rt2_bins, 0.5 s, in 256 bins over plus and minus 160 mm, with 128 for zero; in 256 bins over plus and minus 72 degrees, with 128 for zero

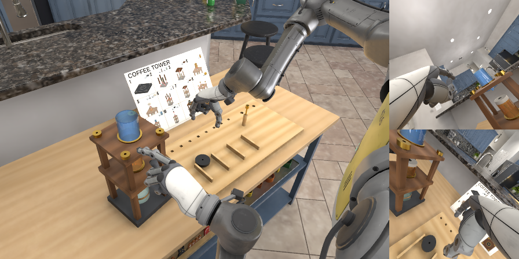R 569 -187 233, 0 0 -100, 99 10 0, 50, tips 11 5 134, 16 97 135, 7 47 80, -11 43 71. L 496 169 329, 86 6 -50, -50 -3 -87, 0, tips 27 -85 102, 31 -118 131, 5 -44 70, -11 -40 63. Base. Camera 186 463 836, 42 -64 -65, -83 -56 2

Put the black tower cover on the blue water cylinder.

0 128 129 34 128 128 128 130 128 128 128 128 128 128 128 128 128 128 128 128 128 128 128 128 128 128 255 128 128 128 128 128 128 128 128 128 128 128 128 128 128 128
